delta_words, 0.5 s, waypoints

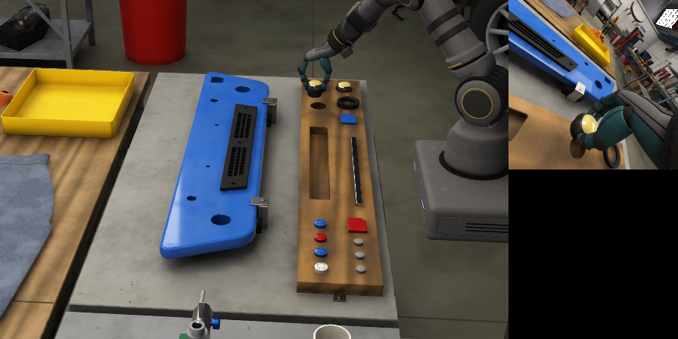R 167 887 1961, 0 100 1, -92 0 40, 33, tips 13 16 105, 18 61 105, 3 62 106. Base. Camera 969, 1 50 86, 100 -2 0

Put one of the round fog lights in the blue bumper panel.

R left 53 up 6 near 133 tipaway 0 close 15t501513497i500493498m500494499 B500500500
